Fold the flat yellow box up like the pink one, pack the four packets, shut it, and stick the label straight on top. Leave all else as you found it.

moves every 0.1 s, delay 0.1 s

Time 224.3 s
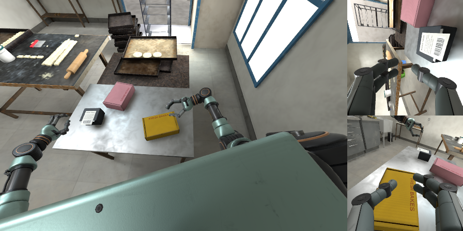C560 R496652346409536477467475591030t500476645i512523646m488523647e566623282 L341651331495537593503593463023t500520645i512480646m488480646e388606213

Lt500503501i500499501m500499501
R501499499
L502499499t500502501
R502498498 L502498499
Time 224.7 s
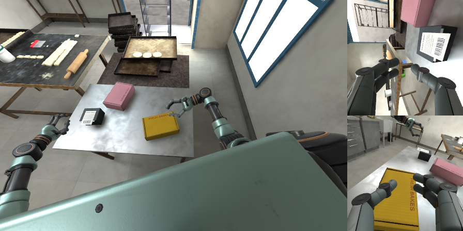C560 R496652346409536477467475591030t500476645i512523646m488523647e565623282 L341651331495537593502593463023t500520645i512481647m488480647e387606213

L502498499
hold
hold
hold
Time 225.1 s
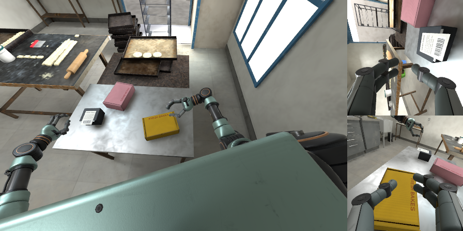C560 R496652346409536477467475591030t500476645i512523646m488523647e566623282 L341651331495537593502593463024t500521646i512480647m488480647e387606213

B498497497
B495490491
B493486488
B495489491
hold
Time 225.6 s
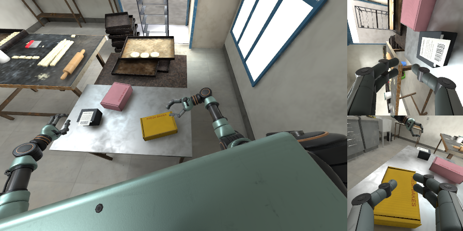C560 R497652346410536477467475591030t500476645i512523646m488523647e569623281 L342651331495537593503593463024t500521646i512480647m488480647e390606213

hold
hold
L496502499
hold
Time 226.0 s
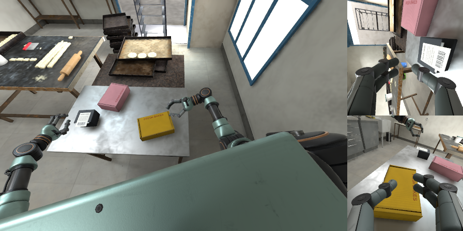C560 R496652346409536477468475591030t500476645i512523646m488523647e565623282 L341651331494537593502593463024t500521646i512480647m488480647e387606213

hold
hold
hold
hold
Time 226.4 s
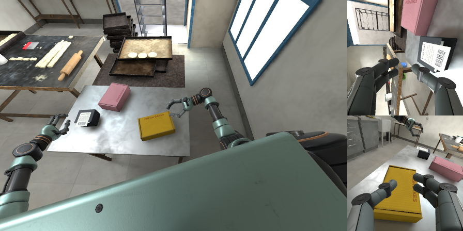C560 R496652346409536477467475591030t500476645i512523646m488523647e566623282 L342650331495537593502593463024t500521646i512480647m488480647e387606213

hold
R500501499 L500501499
R502506499e500507501 L501505499e500508501
R502515499e500516501 L502514499e500517501
